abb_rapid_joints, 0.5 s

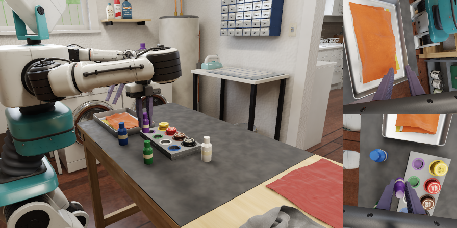R joints 99 41 -95 116 -83 89 -13, 392 -148 95, -1 -1 -100, 100 -5 -1, 28. L joints 94 39 -98 74 -60 109 -52, 420 236 108, -55 -11 -83, -84 4 55, 32. Torso joints 322. Base. Camera -97 -976 448, 57 76 -31, 79 -61 -3
T_ROB_R: MoveAbsJ [98.8,41.1,-94.8,115.7,-83.1,88.6,-12.7], vmax, fine, tool0;
T_ROB_R: g_MoveTo 28.3;
T_ROB_L: MoveAbsJ [94.2,38.5,-97.8,73.6,-60.0,109.1,-52.0], vmax, fine, tool0;
T_ROB_L: g_MoveTo 32.4;
Set_torso [321.8];
Set_base [0.0,0.0,0.0];

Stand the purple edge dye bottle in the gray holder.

T_ROB_R: MoveAbsJ [96.0,28.3,-94.9,99.5,-84.9,87.4,-16.3], vmax, fine, tool0;
T_ROB_R: g_MoveTo 25.5;
T_ROB_L: MoveAbsJ [94.2,38.5,-97.8,73.6,-59.9,109.1,-51.9], vmax, fine, tool0;
Set_base [0.3,0.0,0.0];
